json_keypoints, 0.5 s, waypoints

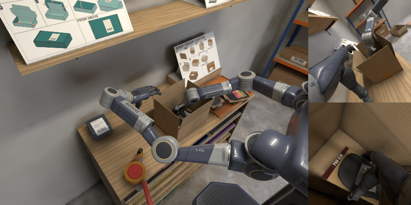R 555 39 34, -30 -1 -95, 95 0 -30, 96, tips 16 -20 119, 21 113 120, 4 110 122, -12 111 119, -28 103 103. L 587 271 283, 0 -37 -93, 0 93 -37, 96, tips 15 36 106, 21 -129 107, 4 -130 108, -12 -131 104, -31 -125 83. Base. Camera 74 648 932, 55 -45 -70, -63 -78 0
{"right": {"points": [591.5, 40.2, 147.9, 499.8, 38.6, 51.3, 610.3, 39.0, 16.0], "thumb": [16.1, -20.3, 118.7], "index": [21.2, 113.1, 120.2], "middle": [3.7, 110.4, 121.8], "ring": [-12.3, 111.0, 119.1], "little": [-28.0, 103.1, 102.8]}, "left": {"points": [586.6, 315.5, 394.3, 586.6, 324.7, 261.3, 586.6, 217.1, 304.5], "thumb": [15.3, 36.1, 106.3], "index": [21.3, -129.3, 106.7], "middle": [4.4, -130.4, 107.9], "ring": [-12.1, -130.7, 104.3], "little": [-30.6, -124.8, 83.3]}, "base": [0.0, 0.0, 0.000]}

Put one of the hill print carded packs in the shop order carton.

{"right": {"points": [593.9, 39.1, 166.1, 500.1, 37.7, 71.4, 609.8, 38.3, 33.8], "thumb": [18.1, -28.6, 113.7], "index": [21.3, 121.4, 114.2], "middle": [3.8, 119.4, 116.1], "ring": [-12.4, 120.0, 113.2], "little": [-28.0, 112.4, 95.8]}, "left": {"points": [587.7, 315.7, 393.9, 587.7, 325.0, 260.9, 587.7, 217.3, 304.0], "thumb": [15.2, 36.0, 106.3], "index": [21.3, -129.3, 106.6], "middle": [4.3, -130.9, 107.9], "ring": [-12.8, -131.6, 104.5], "little": [-30.9, -124.9, 83.4]}, "base": [-0.1, -0.1, 0.000]}
